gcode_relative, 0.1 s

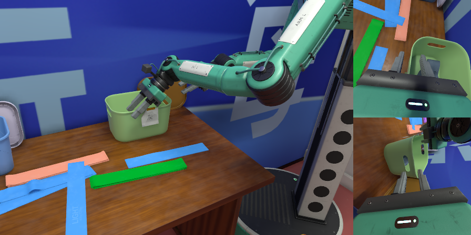R 530 157 155, 69 62 -38, 28 25 93, 28. L 660 374 129, 57 46 -68, 66 -75 5, 40. Camera 313 1194 593, 20 -86 -48, -97 -25 5

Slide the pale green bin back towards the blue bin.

T2 G91 G1 X0.5 Y0.3 Z-3.5
